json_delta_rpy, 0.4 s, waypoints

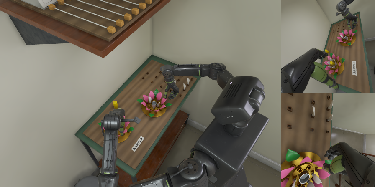R 480 -230 99, 2 53 -85, -51 -72 -46, 19, tips 15 30 124, 24 63 125, 7 64 125, -10 41 63, -21 40 56. L 461 202 310, 0 0 -100, -70 72 0, 96, tips 15 12 123, 21 -106 124, 4 -106 125, -13 -107 122, -28 -104 102. Base. Camera 15 488 1192, 45 -44 -78, -73 -68 -4

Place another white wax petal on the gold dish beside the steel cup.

{"right": {"position": {"x": -0.4, "y": -13.4, "z": 6.6}, "rotation": {"roll": -2.0, "pitch": -0.5, "yaw": 10.9}, "grip": 0.20, "thumb": {"thumb_x": 0.1, "thumb_y": -0.3, "thumb_z": 0.0}, "index": {"index_x": 0.1, "index_y": 1.0, "index_z": 0.5}, "middle": {"middle_x": 0.0, "middle_y": 0.7, "middle_z": 0.4}, "ring": {"ring_x": 0.0, "ring_y": 0.0, "ring_z": 3.2}, "little": {"little_x": -0.2, "little_y": -0.1, "little_z": 3.5}}, "left": {"position": {"x": 0.0, "y": -0.1, "z": 0.0}, "thumb": {"thumb_x": 0.0, "thumb_y": -0.1, "thumb_z": 0.0}}, "base": {"forward": 0.1, "left": 0.2, "turn_left": 0.0}}
